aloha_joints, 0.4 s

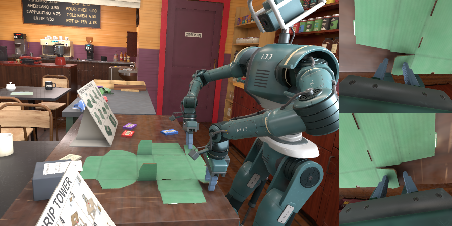R joints 63 53 -97 118 67 -61 68, 341 -150 24, 0 24 -97, 1 -97 -24, 40. L joints 71 61 -107 120 70 -53 63, 335 196 24, 1 -25 -97, 1 -97 25, 40. Torso joints 438. Base. Camera 600 986 462, -13 -96 -24, -99 12 6
[1.236, 1.062, -1.866, 2.094, 1.219, -0.929, 1.106, 0.36, 1.097, 0.919, -1.686, 2.064, 1.162, -1.065, 1.185, 0.36, 0.438, 0.000, 0.000, 0.000]

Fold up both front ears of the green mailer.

[1.247, 1.058, -1.830, 2.127, 1.260, -0.925, 1.116, 0.36, 1.109, 0.904, -1.650, 2.093, 1.196, -1.068, 1.207, 0.36, 0.438, 0.000, 0.000, 0.000]
